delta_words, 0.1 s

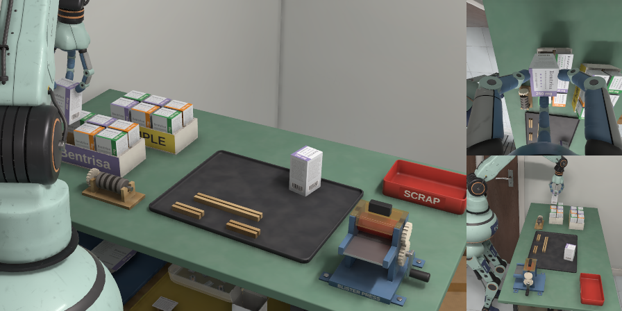R -382 646 1525, -14 99 -2, 83 13 54, 50, tips 0 -34 146, 29 16 146, -28 16 146. Base. Camera 843, 0 48 88, 100 0 0

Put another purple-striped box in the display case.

R right 1 down 7 near 1 tipaway 0 close 15t500507498i492495497m508494497 B500500500
